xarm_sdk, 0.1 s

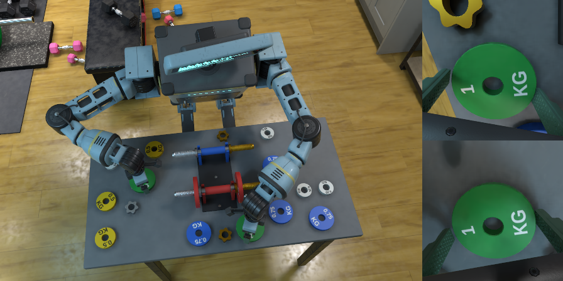R 382 -310 824, -8 -2 -100, 95 30 -8, 110. L 631 99 823, 8 -2 -100, -91 41 -8, 110. Base. Camera 983 -60 2151, -49 3 -87, 12 99 -2
right.set_servo_cartesian([382.1, -310.3, 824.0, -175.5, -0.1, 107.5])
right.set_gripper_position(850)
left.set_servo_cartesian([630.9, 99.0, 822.6, -175.6, 0.8, -114.4])
left.set_gripper_position(850)
base.move(0.0, 0.0, 0.0)

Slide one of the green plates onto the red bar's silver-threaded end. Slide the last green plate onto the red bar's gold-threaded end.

right.set_servo_cartesian([378.6, -310.4, 816.2, -178.1, 0.2, 107.5])
right.set_gripper_position(847)
left.set_servo_cartesian([632.4, 98.0, 815.4, -178.2, 0.7, -114.4])
left.set_gripper_position(848)
base.move(0.1, 0.0, 0.0)
